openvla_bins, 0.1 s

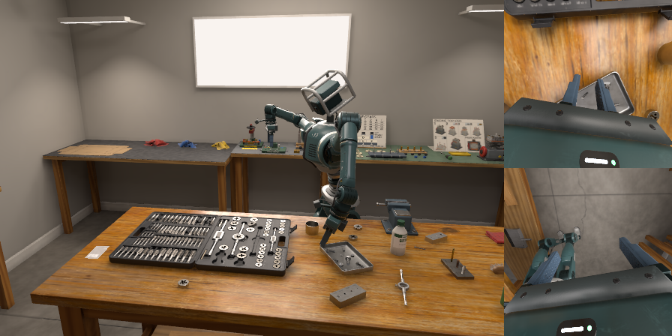R 116 -160 2290, 1 96 28, -7 -28 96, 110. L 278 278 1388, -30 86 41, 44 -26 86, 29. Base. Camera 756, -1 -96 -29

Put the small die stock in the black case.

128 128 128 128 128 128 255 136 130 123 128 116 120 67 128 128 128
